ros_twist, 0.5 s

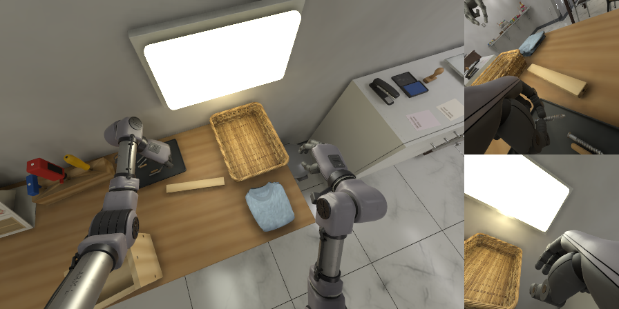R 470 -227 1023, 38 19 -90, 91 6 40, 23, tips 15 28 124, 22 66 125, 5 66 125, -11 40 66, -27 38 60. L 524 278 825, 1 1 -100, 21 98 1, 0, tips 16 -38 108, 21 -53 109, 5 -45 65, -12 -42 57, -28 -39 52. Base. Head 0 66. Camera 220 0 1608, 41 0 -91, 0 -100 0

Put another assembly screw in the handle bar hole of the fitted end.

right_twist: {linear: {x: 0.000, y: 0.000, z: 0.000}, angular: {x: 0.00, y: 0.00, z: 0.00}}
right_gripper: {position: 0.024}
right_thumb: {thumb_x: 0.000, thumb_y: 0.000, thumb_z: 0.000}
right_index: {index_x: 0.000, index_y: 0.000, index_z: 0.000}
right_middle: {middle_x: 0.000, middle_y: 0.000, middle_z: 0.000}
right_ring: {ring_x: 0.000, ring_y: 0.000, ring_z: 0.000}
right_little: {little_x: 0.000, little_y: 0.000, little_z: 0.000}
left_twist: {linear: {x: 0.026, y: 0.033, z: 0.130}, angular: {x: 0.38, y: -0.40, z: -0.17}}
left_gripper: {position: 0.000}
left_thumb: {thumb_x: 0.000, thumb_y: 0.000, thumb_z: 0.000}
left_index: {index_x: 0.000, index_y: 0.000, index_z: 0.000}
left_middle: {middle_x: 0.000, middle_y: 0.000, middle_z: 0.000}
left_ring: {ring_x: 0.000, ring_y: 0.000, ring_z: 0.000}
left_little: {little_x: 0.000, little_y: 0.000, little_z: 0.000}
cmd_vel: {linear: {x: 0.000, y: 0.000}, angular: {z: 0.000}}
head: {pan: 0.00, tilt: 0.00}
